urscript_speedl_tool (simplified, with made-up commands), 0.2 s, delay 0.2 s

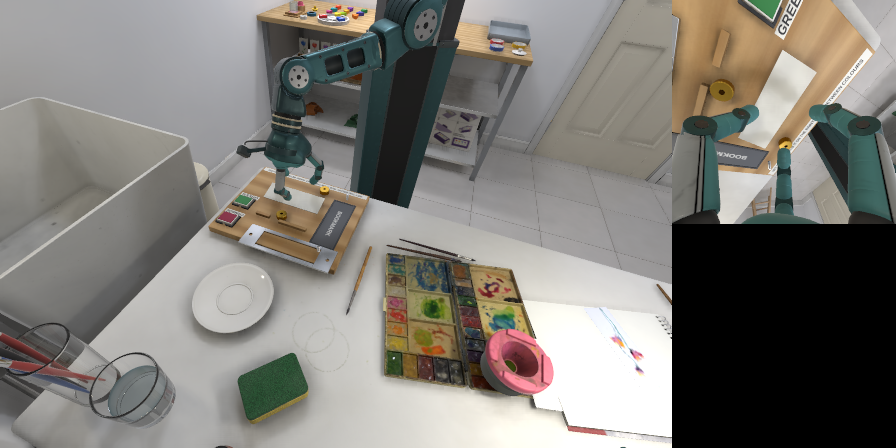R -75 468 587, 8 97 23, 35 -24 91, 68, tips 0 -42 152, 37 21 152, -36 21 152. Base. Camera 539, 4 72 69, 100 -5 0

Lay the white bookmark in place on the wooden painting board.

speedl(in_tool([-0.001, -0.018, 0.052, 0.00, 0.00, 0.00]), a=5)
rq_move(138)
set_thumb([0.000, 0.000, 0.000])
set_index([0.000, 0.000, 0.000])
set_middle([0.000, 0.000, 0.000])
set_base([0.000, 0.000, 0.00])
